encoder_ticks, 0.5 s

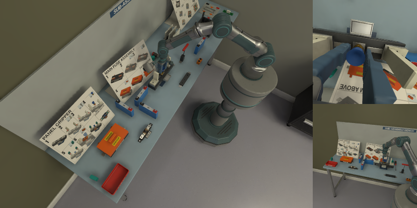R joints -45 54 75 0 51 36, 502 480 128, 0 0 -100, -16 99 0, 36. Torso joints 306. Base. Camera -131 1174 1334, 32 -35 -88, -66 -75 6
1531,2668,2898,2050,2624,2459,36,306,0,0,2048

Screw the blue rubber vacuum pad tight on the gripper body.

1538,2671,2892,2048,2623,2701,33,306,0,0,2048
